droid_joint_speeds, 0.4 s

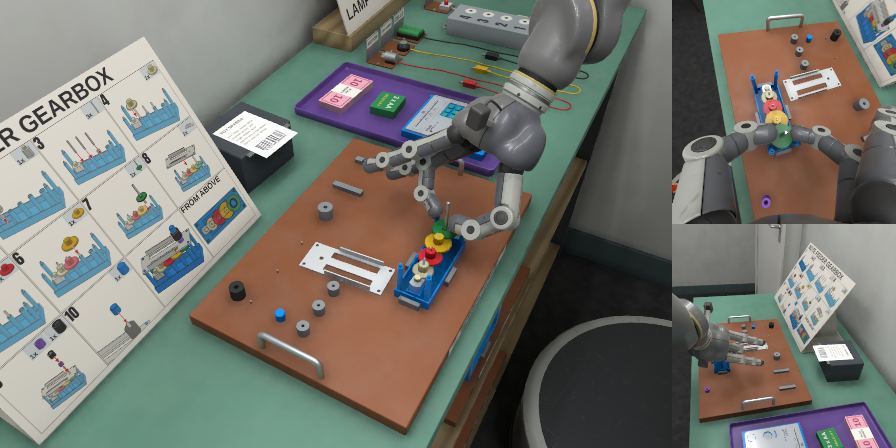R joints 29 27 72 139 66 1 -27, 374 376 84, 14 63 -76, 99 -12 8, 15, tips 0 -20 157, 30 120 161, 0 18 160, -30 119 162. Torso joints 674. Camera 82 857 624, 51 -50 -70, -73 -68 -5

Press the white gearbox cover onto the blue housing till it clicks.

[-0.03, -0.64, -0.13, -0.07, -0.16, 0.64, 0.20, 0.90, 0.000, 0.000, 0.000, 0.000, 0.002, -0.001, 0.000, 0.004, 0.000, 0.000, 0.005, -0.003, 0.001]
